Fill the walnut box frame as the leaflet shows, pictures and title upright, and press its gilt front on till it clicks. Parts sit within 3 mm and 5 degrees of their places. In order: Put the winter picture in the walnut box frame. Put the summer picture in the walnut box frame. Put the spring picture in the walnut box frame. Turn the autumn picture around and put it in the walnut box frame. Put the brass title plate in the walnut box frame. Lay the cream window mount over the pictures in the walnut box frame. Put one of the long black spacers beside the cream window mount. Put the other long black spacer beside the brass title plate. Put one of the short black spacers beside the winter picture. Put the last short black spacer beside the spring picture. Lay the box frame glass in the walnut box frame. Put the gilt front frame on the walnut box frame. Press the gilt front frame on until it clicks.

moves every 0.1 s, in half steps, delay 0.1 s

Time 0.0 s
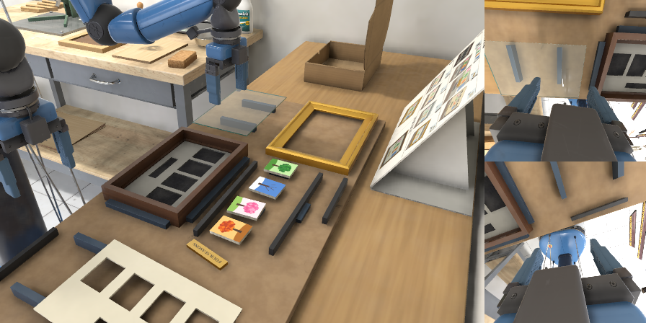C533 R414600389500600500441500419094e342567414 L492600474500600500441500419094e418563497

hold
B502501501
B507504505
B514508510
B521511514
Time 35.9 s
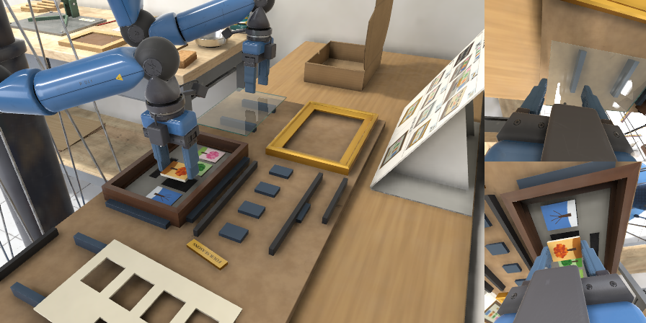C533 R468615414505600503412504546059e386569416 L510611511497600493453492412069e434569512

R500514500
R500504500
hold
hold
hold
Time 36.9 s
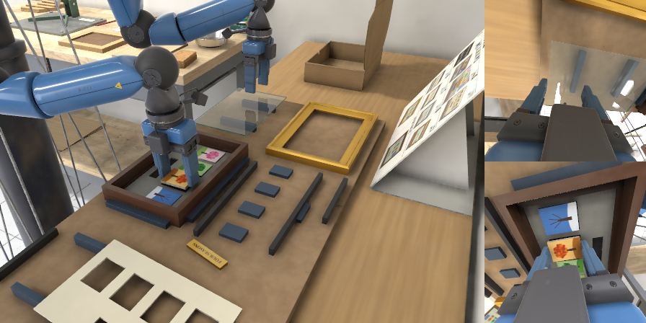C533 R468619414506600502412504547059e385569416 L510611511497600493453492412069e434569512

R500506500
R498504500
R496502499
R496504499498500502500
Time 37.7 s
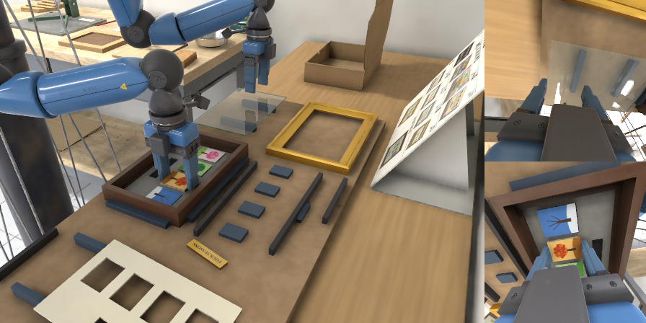C533 R468620414502600500412502547059e387569416 L510611511497600493453492412069e434569512

hold
hold
hold
hold
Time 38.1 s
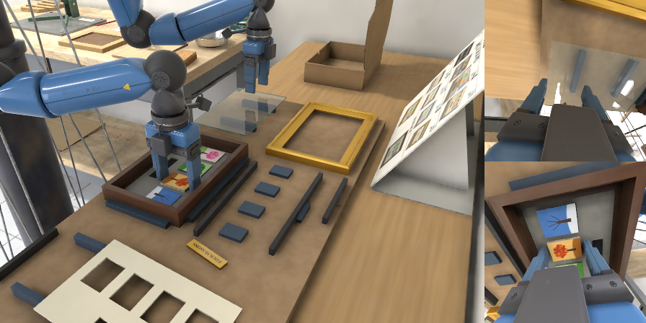C533 R468621413500600499412501547069e388568416 L510611511497600493453492412069e434569512

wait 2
R500500502502502502500
R503500503503502505500
R503500505503502505500
R503502505505502505500
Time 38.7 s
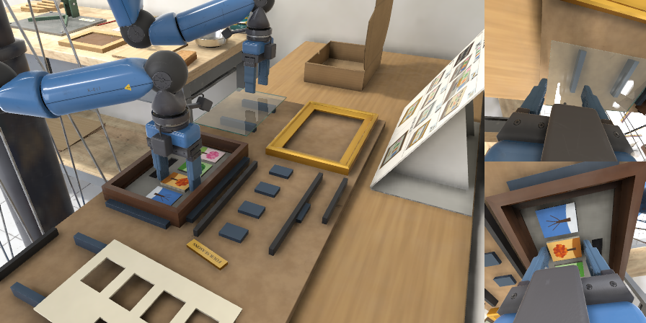C533 R468620414499600501412499548068e389568416 L510611511497600493453492412069e434569512

R503502503
hold
hold
R501504504500498502485
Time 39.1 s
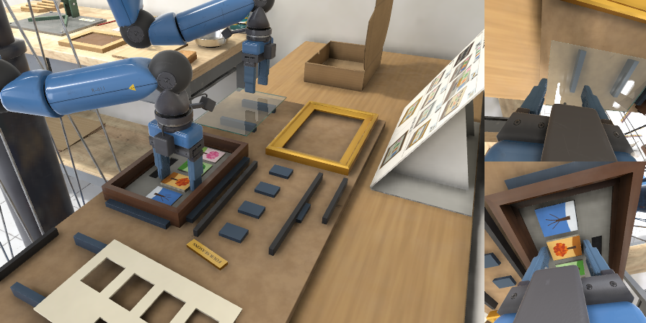C533 R468620414497600502413496549068e390568416 L510611510497600493453492412069e434569512

hold
hold
hold
hold
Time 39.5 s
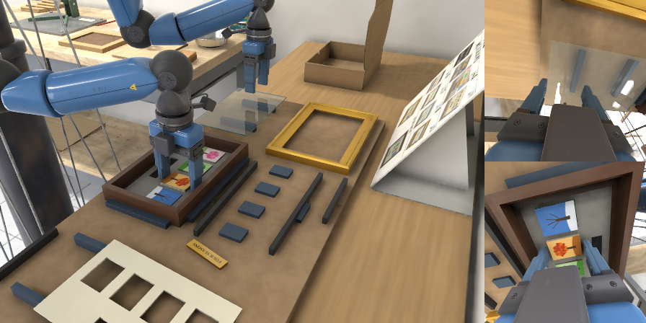C533 R468620414497600502413496549063e391568416 L510611510497600493453492412069e434569512

R500504500502500500500
hold
R500504500500500502491
hold
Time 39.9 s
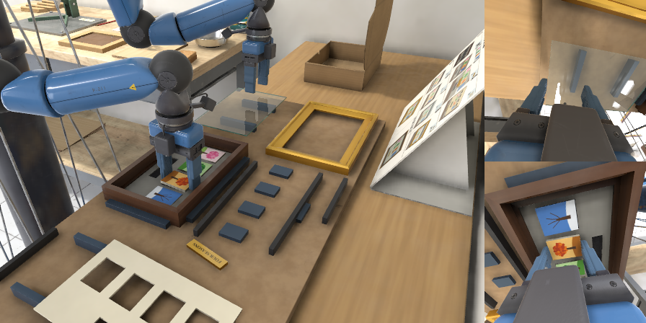C533 R468620415497600502413496548059e391568416 L510611511497600493453492412069e434569512

hold
R500502500502500500500
R500500500
R500494500
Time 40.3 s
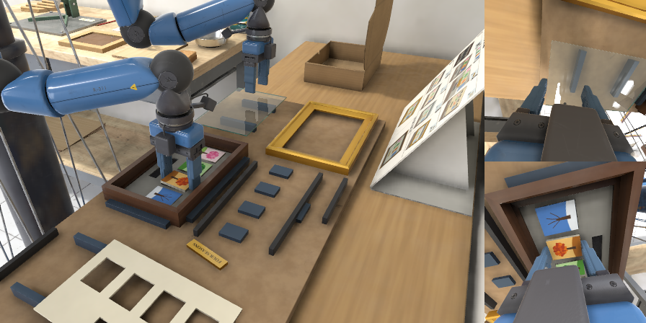C533 R468620415497600502413496548059e391568416 L510611511497600493453492412069e434569512

R500488500
R500488500499498496500
R498492498500498490500
R498496498499498488500
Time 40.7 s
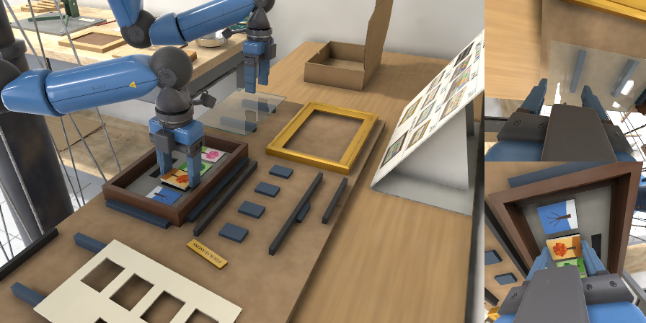C533 R469618414498600503412497548059e390568416 L510611511496600493453492412069e434569512

R500498498499498488500
hold
hold
hold
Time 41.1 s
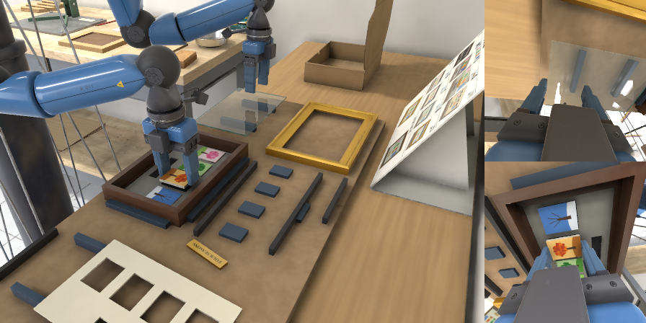C533 R468618414505600502412504547059e386569416 L510611511497600493453492412069e434569512

hold
hold
hold
R501500504505502495500
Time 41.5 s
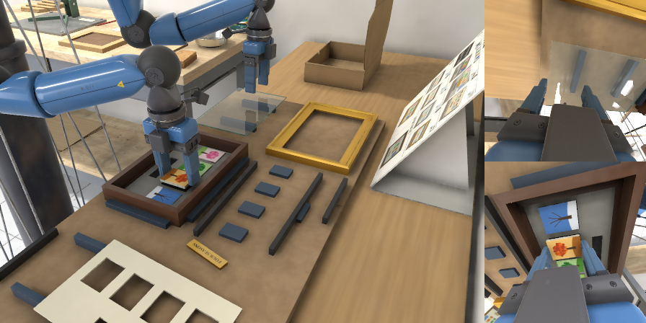C533 R468618414505600502412504547059e386569416 L510611511497600493453492412069e434569512

R503500505508502490500
R501504506508502490500
R501510504
R500510502502500498500
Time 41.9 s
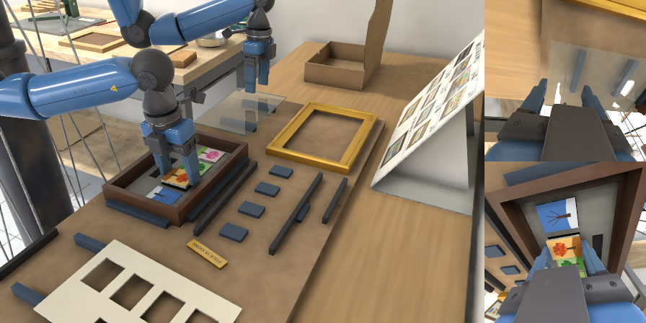C533 R469619415511599507413506548059e383569415 L510611511497600493453492412069e434569512

R500506500
R498504498
R496504499
R496504499498500502500
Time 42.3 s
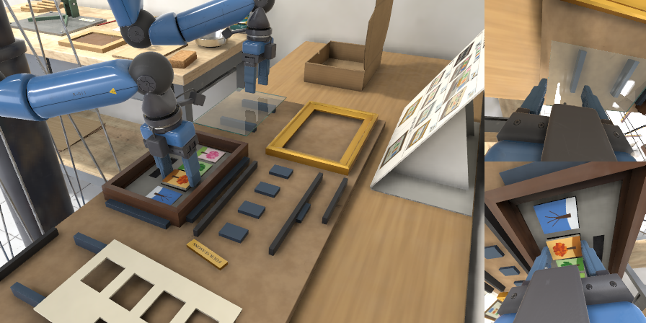C533 R469620415512599508413507548059e383570415 L510611511497600493453492412069e434569512

R496506499497500507500
R498508498495500507500
R498508498495500507510
hold
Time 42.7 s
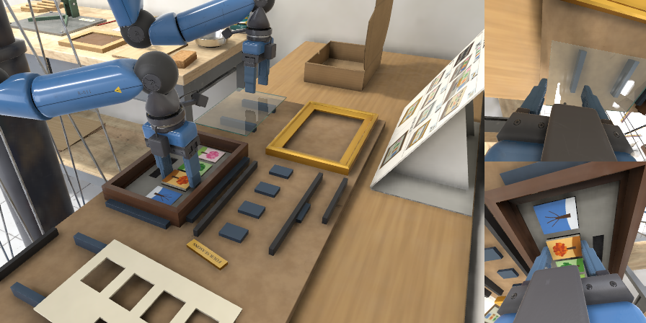C533 R469620415507600506413504548059e385569415 L510611511497600493453492412069e434569512

hold
hold
hold
hold
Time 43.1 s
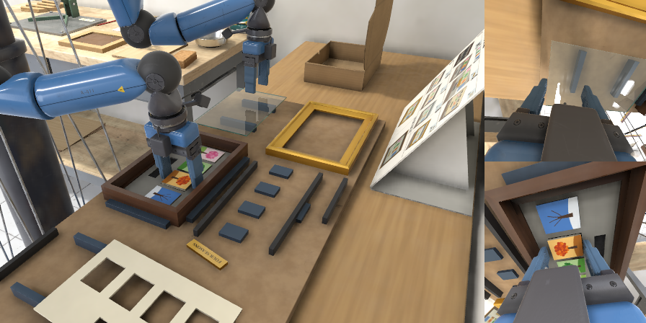C533 R469620415506600505413503548068e386569415 L510611511497600493453492412069e434569512

hold
hold
R494504499498500500500
R493504497496498501500
R493502497496498501500
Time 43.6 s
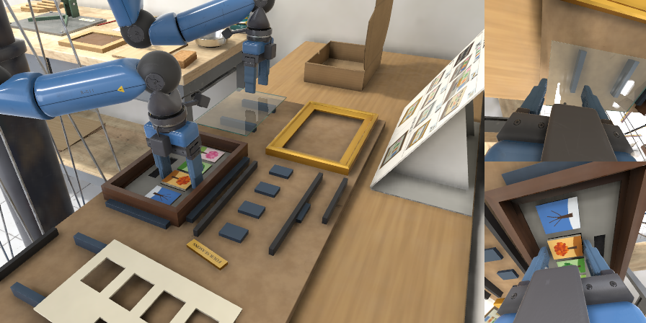C533 R469620415506600505413503549068e386569416 L510611511497600493453492412069e434569512

R493500497
R495500497498500500500
hold
hold
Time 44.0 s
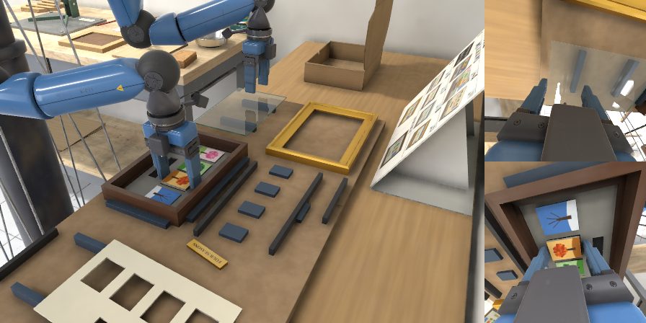C533 R468620415506600503412504548069e385569416 L510611511497600493453492412069e434569512

R500500500500498500485
hold
hold
hold
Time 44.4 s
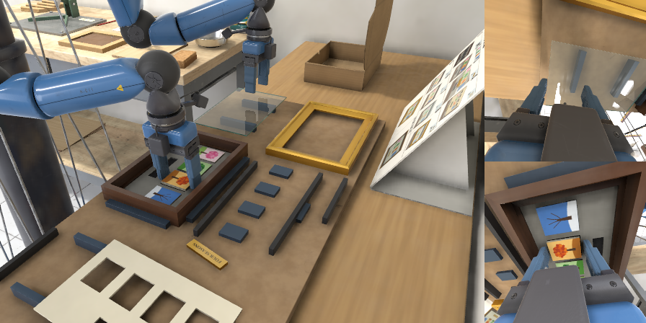C533 R468620415506600503412504547069e385569416 L510611511497600493453492412069e434569512

hold
hold
R500500500500500500491
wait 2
R500498500
R500496500
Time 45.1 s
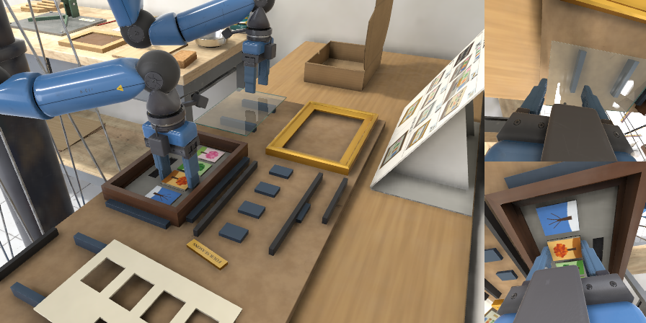C533 R468620415506600503412504547059e385569416 L510611511497600493453492412069e434569512

R500492500
R500490500
R500492500
R498494500
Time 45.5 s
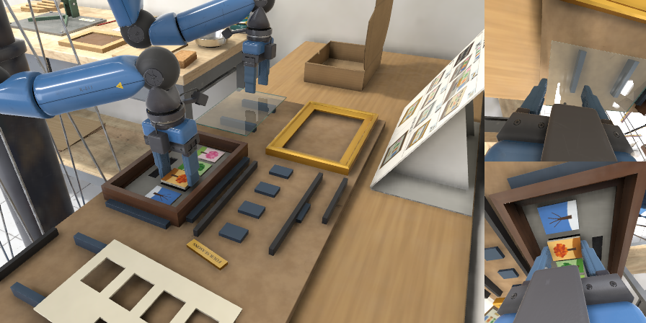C533 R468619414506600503412504547059e385569416 L510611511497600493453492412069e434569512

hold
hold
R500500500498498500500
hold
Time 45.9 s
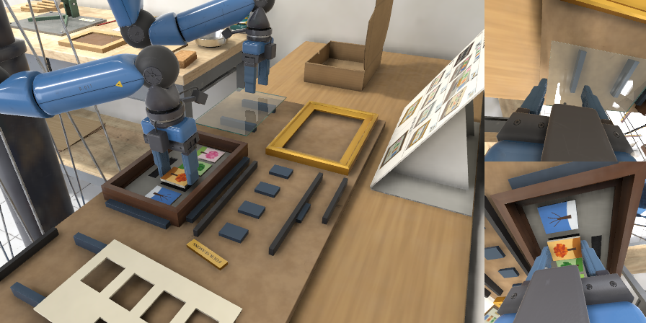C533 R468618415506600502412504547059e385569416 L510611511497600493453492412069e434569512

R500500500500500500500
hold
hold
R500498500501500496500
R500500500501500494500
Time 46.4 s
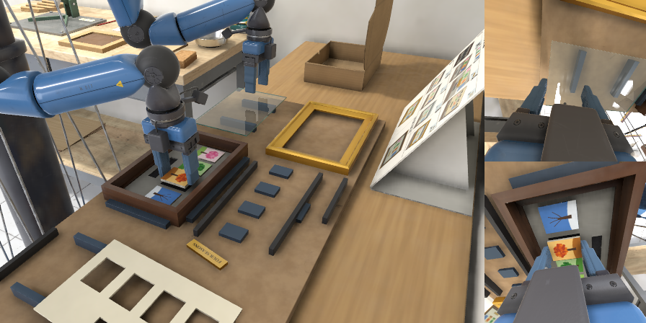C533 R468618415506600502412504547059e385569416 L510611511497600493453492412069e434569512

R498504500501500494500
R500506500
R500506500
R500506500
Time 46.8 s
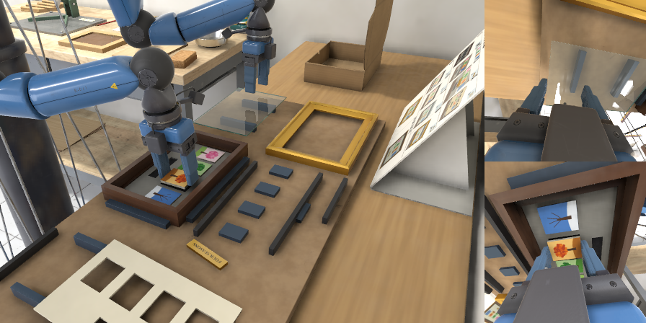C533 R468619415510600503412507547059e383570416 L510611511497600493453492412069e434569512

R498504500
R496502499
R496502499498500502500
R498502498497500507500
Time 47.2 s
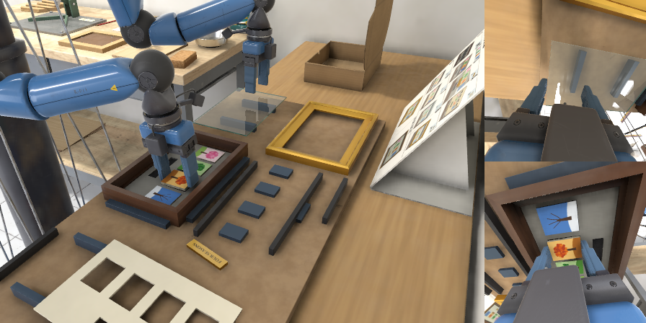C533 R468620415510599503412507547059e382570416 L510611511497600493453492412069e434569512

R500504500497500507500
R500504500497500507510
hold
hold
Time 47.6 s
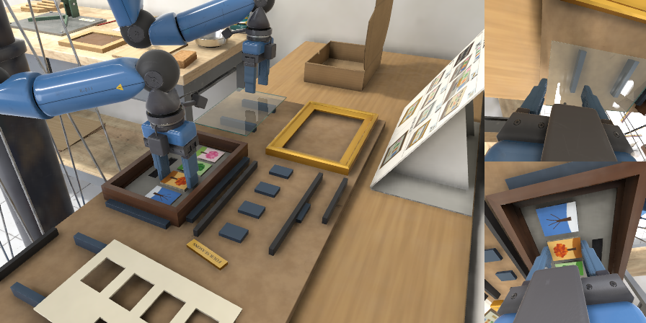C533 R467620414504600501412504547059e385569416 L510611511497600493453492412069e434569512

hold
hold
hold
R498490500
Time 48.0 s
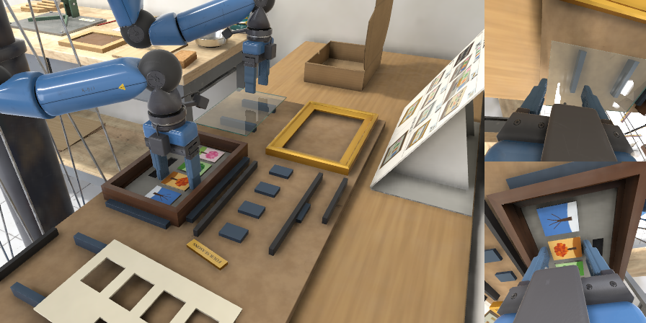C533 R468620414504600501412503547068e386569416 L510611511497600493453492412069e434569512

R498476500500500500462
R502458498500498500500
R504450491500492500500
R513466466498474500500
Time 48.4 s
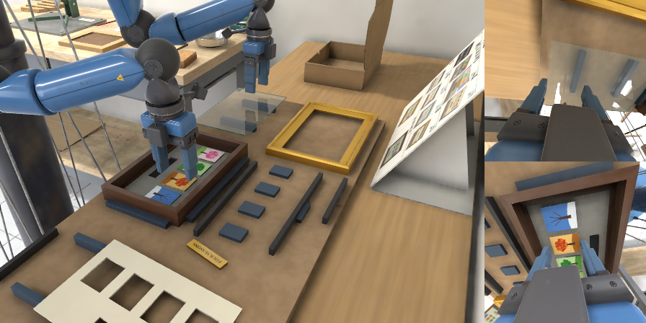C533 R468614414504600501411503545052e386569416 L510611511497600493453492412069e434569512

R523486438498452500500
R533496415498434500500
R538500402498426500500
R537500398497422503500
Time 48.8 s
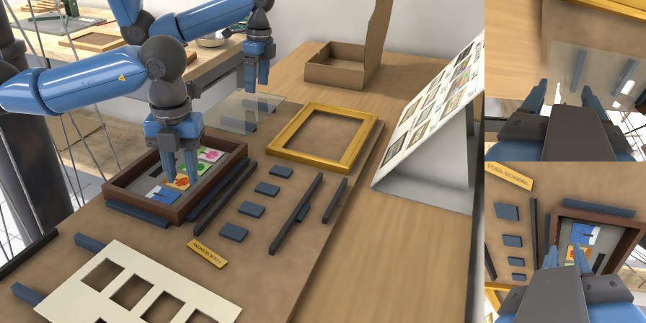C533 R473611399504600501400503507030e392567412 L510611511497600493453492412069e434569512

R537498400497420503500
R537498400496420501500
R535500400496422501500
R531504415497434503500
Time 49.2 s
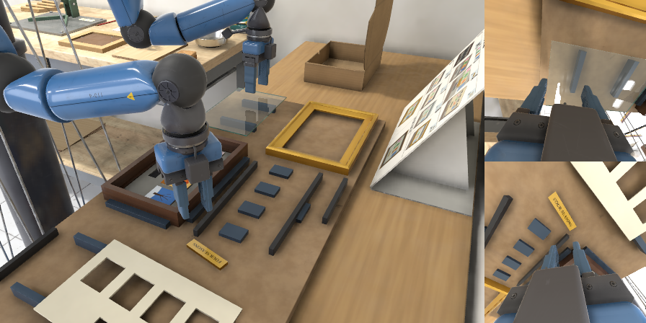C533 R481611377501600501414501449030e404561404 L510611511497600493453492412069e434569512

R523512436498450502500
R513526464498470500500
R504536489
R498526502
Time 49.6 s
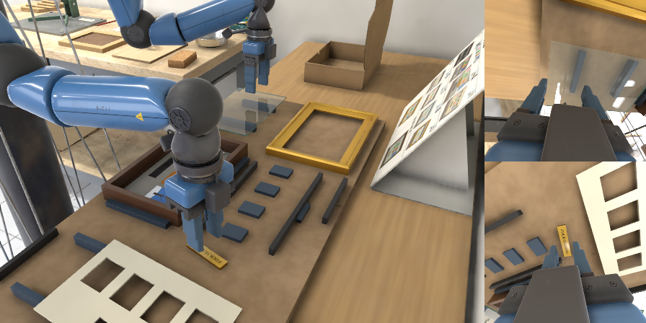C533 R485615365500600500434500425030e412555396 L510611510497600493453492412069e434569512

R498510502
hold
R500502500
hold
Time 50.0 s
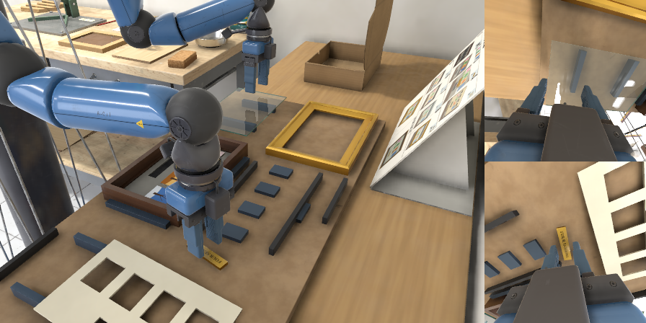C533 R485618365500600499434499425030e412556396 L510611511497600493453492412069e434569512

hold
hold
R500504502
R500508502
R500516502502500500500
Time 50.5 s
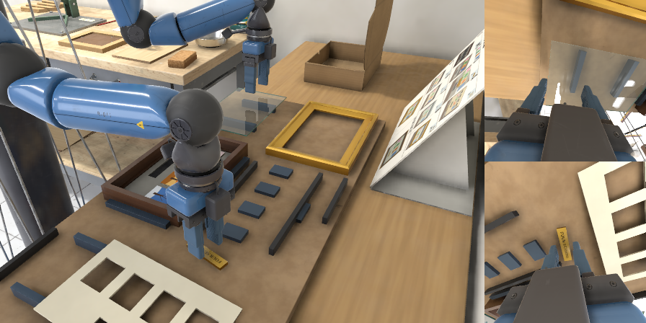C533 R485618365500600499434499425030e412555396 L510611511497600493453492412069e434569512

R498520502
R498516500
hold
R500500500
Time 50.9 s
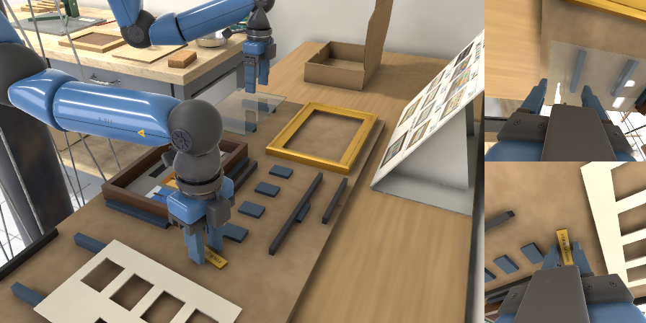C533 R485622365500600500434500425030e412555396 L510611511497600493453492412069e434569512

R500500500500500500480
hold
hold
hold
hold
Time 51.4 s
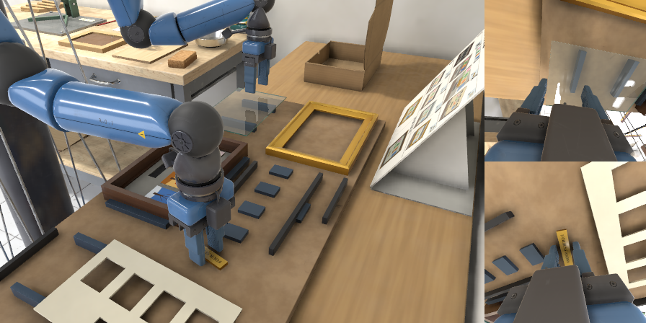C533 R485622365500600500434500425025e412555396 L510611511497600493453492412069e434569512

hold
hold
hold
R500490500
R500476500
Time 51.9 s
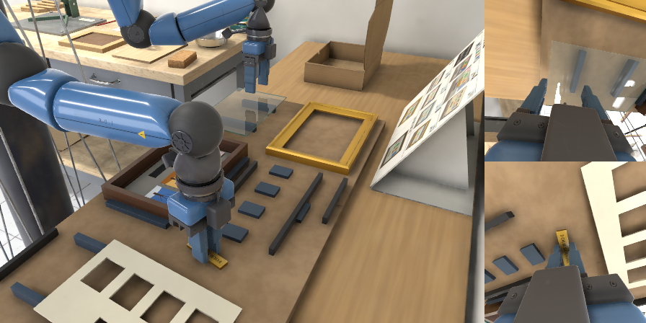C533 R485622365500600500434500425017e412555396 L510611511497600493453492412069e434569512

R498458500
R498444502500498500500
R496454509500492500500
R491472523500482500500
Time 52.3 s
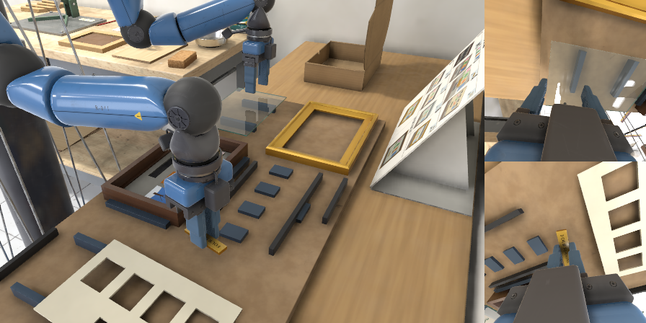C533 R485612366500600500435500424017e411556397 L510611511497600493453492412069e434569512

R478488550498460498500
R467496575497440497500
R458500589497428497500
R453500596497420497500
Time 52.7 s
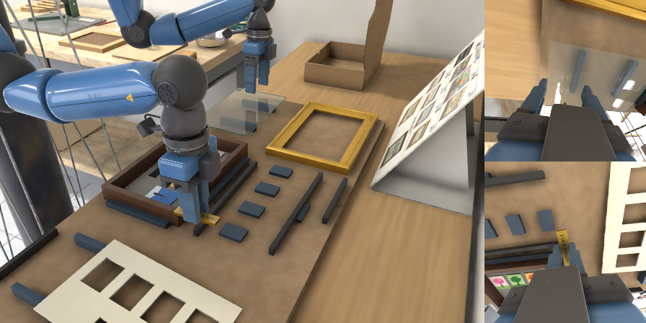C533 R480610378502600499465500406017e405561402 L510611510496600493453492412069e434569512

R456500598497418497500
R456500598497418497500
R456502598495418497500
R456502598493418497500
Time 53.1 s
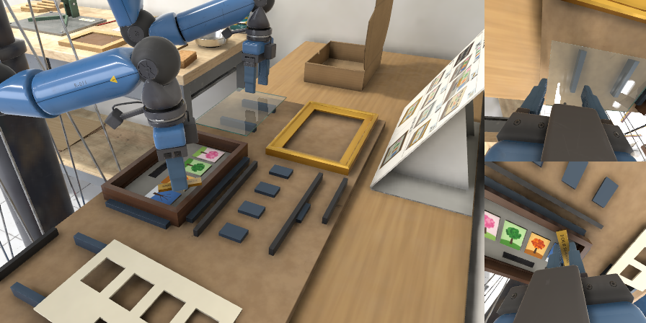C533 R470610400506600498527497404017e391567412 L510611511497600493453492412069e434569512

R456500598493420497500
R457500595494422499500
R463502584494432499500
R471506566496446499500
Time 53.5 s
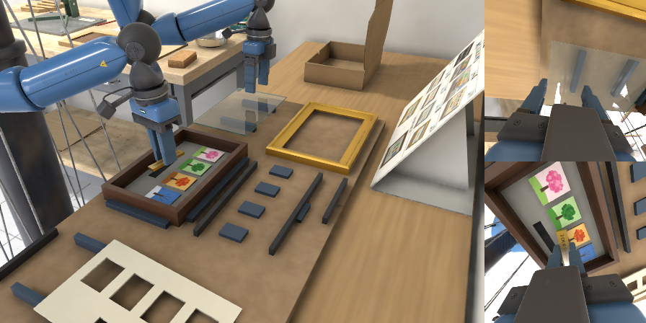C533 R461610421509600497576491436017e379570417 L510611511497600493453492412069e434569512

R484522538498468498500
R495538513500488500500
R498534502500496500500
R500522500
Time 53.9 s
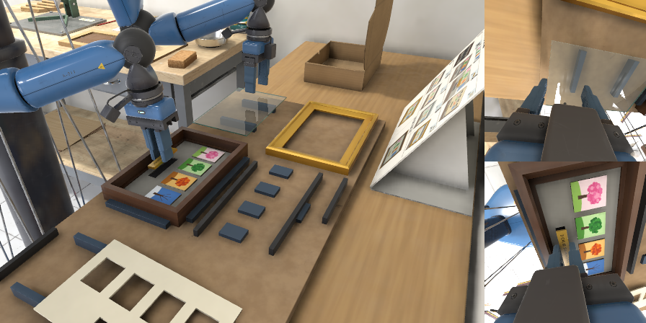C533 R458616428510599497588490453017e374571418 L510611511497600493453492412069e434569512

hold
hold
hold
hold
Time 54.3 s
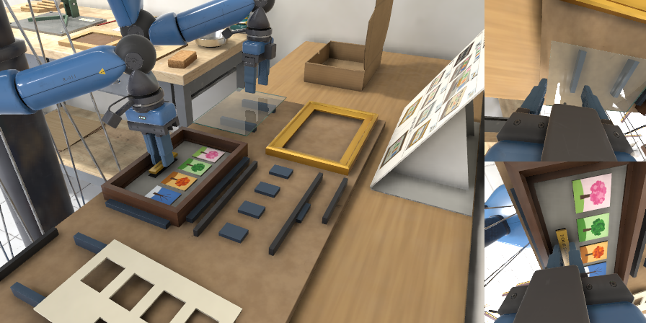C533 R458618428511599497588489454017e373571418 L510611511497600493453492412069e434569512

hold
R500500498
R500500498500502502500
R500504500
R500508500
R500508500
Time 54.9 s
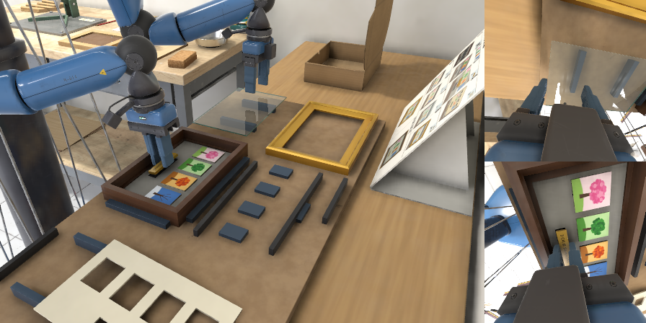C533 R458618428510599497588490453017e374571418 L510611511497600493453492412069e434569512

R500506500
R498502498
R496500499502500502500
R496502499503500505500
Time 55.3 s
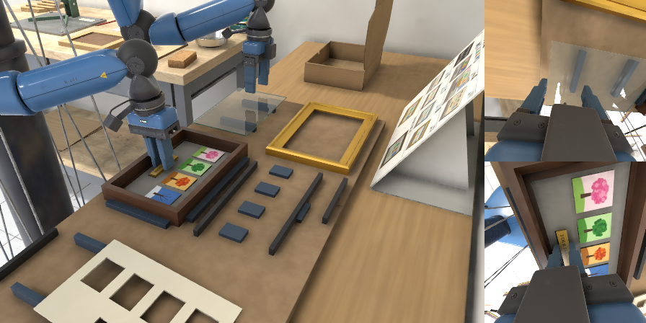C533 R458620428510599497588490453017e373571418 L510611511497600493453492412069e434569512

R498502500503500512500
R500502500503500514500
R502502500503500514510
R502502500502500508506
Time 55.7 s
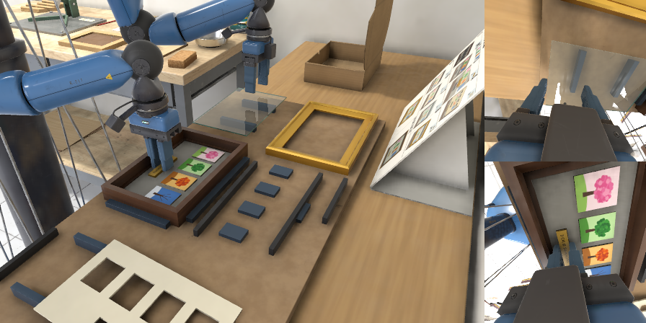C533 R457620428503600499588497453017e377571418 L510611511497600493453492412069e434569512

R500500500
hold
hold
R500500500
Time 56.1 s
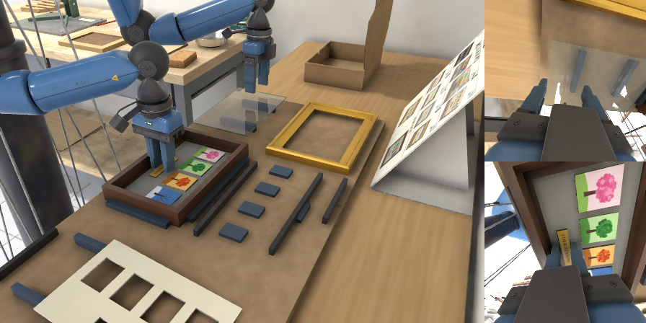C533 R457621428499600500588501453023e379570418 L510611511497600493453492412069e434569512

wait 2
R500488500
R500474500500500500507
R500458498
R500450492
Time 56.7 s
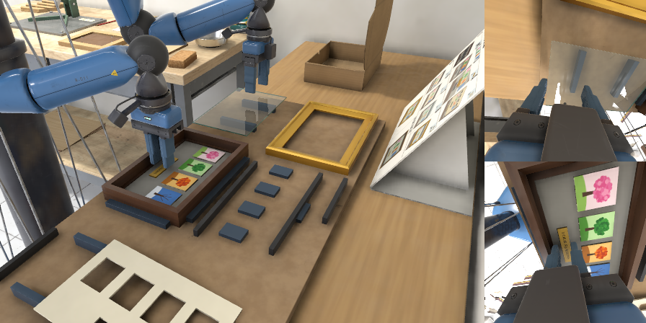C533 R457617428499600500588501453024e379570418 L510611511497600493453492412069e434569512

R502464465500500502500
R506486435
R511498412502500502500
R510500397501502504500
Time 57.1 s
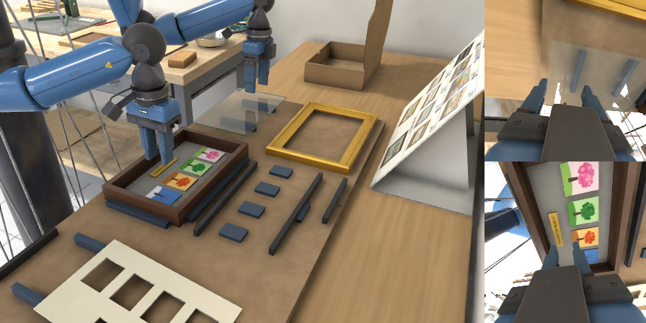C533 R458611418499600501588502453030e381570417 L510611511497600493453492412069e434569512

R509500392501502504500
R511500391
R511500393500500502500
R511500393
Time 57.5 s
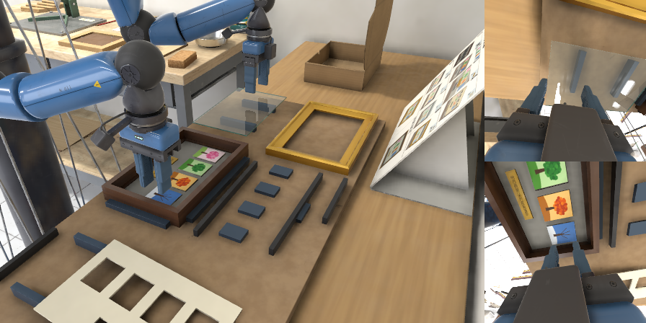C533 R460611394496600503588504452030e386569412 L510611511497600493453492412069e434569512

R511500391498502502500
R511498391499502504500
R511498391
R511500391500500502500
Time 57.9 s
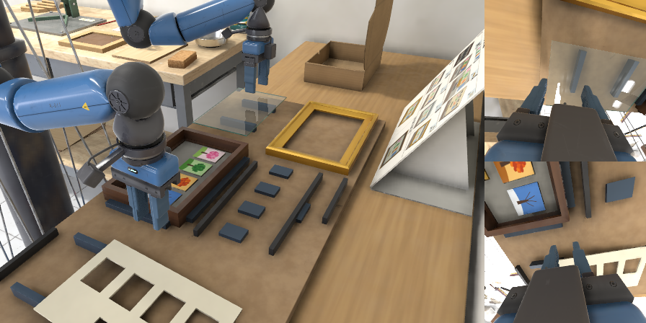C533 R463611370494600504587507451030e394566403 L510611511497600493453492412069e434569512

R509500394500502502500
R510498395
R510502404498500502500
R508506423
